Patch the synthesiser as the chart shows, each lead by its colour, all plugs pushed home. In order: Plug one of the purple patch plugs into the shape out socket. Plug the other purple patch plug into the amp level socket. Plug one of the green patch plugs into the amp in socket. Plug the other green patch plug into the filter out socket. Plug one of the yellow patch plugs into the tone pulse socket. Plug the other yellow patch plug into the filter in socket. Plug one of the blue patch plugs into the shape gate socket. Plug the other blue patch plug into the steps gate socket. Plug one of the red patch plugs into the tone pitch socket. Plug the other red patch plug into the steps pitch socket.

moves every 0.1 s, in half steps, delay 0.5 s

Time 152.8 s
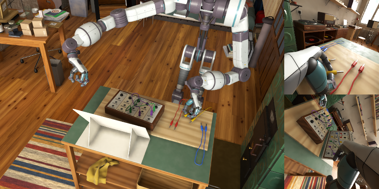C541 R406762573474587458585500448035t523520640i523596641m509554593e468696688 L592809555446575460441500581000t524458633i528430636m509446584e707783650

L488450500t501490496i501509495m500499499e489498484
L476436500502504498500m500499498e479496471
L453422498506514489500t502489496i502510495e460492446
L433416497513526480500t502490496m500500498e442484419
L418422496517536471500e428474399
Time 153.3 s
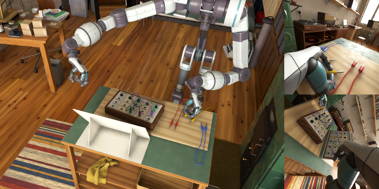C541 R406762573474587458585500448035t523520640i523596641m509554593e468696688 L592808555446575460441500581000t524458633i528430636m509445582e707783650

L412434497519540466500t502488494i502513493e419464392
L412448497516542465500t502486493i503514491e415456395
L412456497514544463500t503484492i504516490e415452403
L414462496510544462500t503482491i504518489e414446411
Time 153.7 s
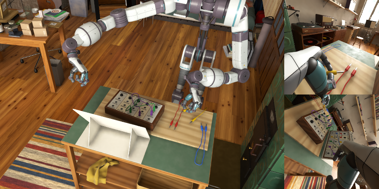C541 R406761573474587457585500448035t523520640i523596641m509554593e468696688 L587795555447577464444501583000t524457633i527430636m509444580e702782643

L414466496508542462500t503480489i504520487e411442418
L414472496504542463500e412438426
L416476496502542461500
L416476496498542462500
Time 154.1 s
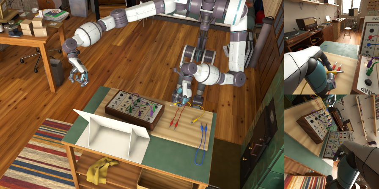C541 R406762573474587458585500448035t523520640i523596641m509554593e468696688 L569782555460590486469501595000t524457633i527430636m509445579e685775622

L416478496494542465500
L416484498492542465500
L416486498488542466500
L416488498486542466500e423434475
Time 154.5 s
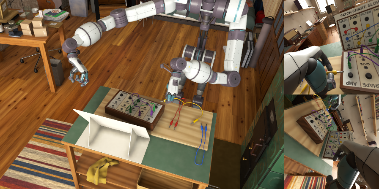C541 R406762573474587458585500448035t523520640i523596641m509554593e468696688 L552776555485599499500501600000t524457633i528430636m509445579e666763605

L418490498483542468500e426436480
L418492498479542469500e431436485
L419496500477542471500e436420478
L418496498475542474500e440400470
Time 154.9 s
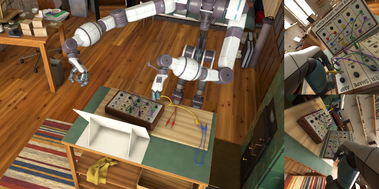C541 R406762573474587458585500448035t523520640i523596641m509554593e468696688 L535771555513599496531500595000t524457633i528430636m509445579e647749595

L418498496474542476500e441394473
L420504495474542478500e444424493
L422506495472542480500e449462513
L424510495471542483500e460492525
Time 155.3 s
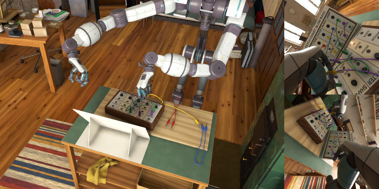C541 R406762573474587458585500448035t523520640i523596641m509554593e468696688 L519769554534591476558500581000t524457633i528430636m509445579e630735591

L428512496469542487500
L438516494472536491500
L450520490477530494500e483514521
L466526490487520496500e492530524
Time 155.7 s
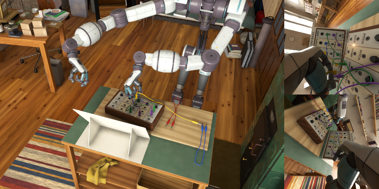C541 R406762573474587458585500448035t523520640i523596641m509554593e468696688 L502768552540576448580500560000t524457633i528430636m509445579e616715588

L480528489494510501500
L491518493
Lt503481490i503518488
L500502502500502500500t503483492i503516490
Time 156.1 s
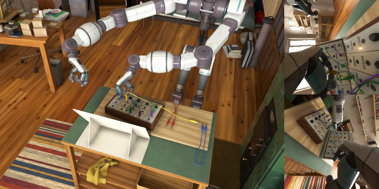C541 R406762573474587458585500448035t523520640i523596641m509554593e468696688 L487769549530557423593499536000t524457633i528430636m509445579e607713593

Lt502487494i502513492m500499498
Lt502491496i502510495
Lm500500499
Lm500500501
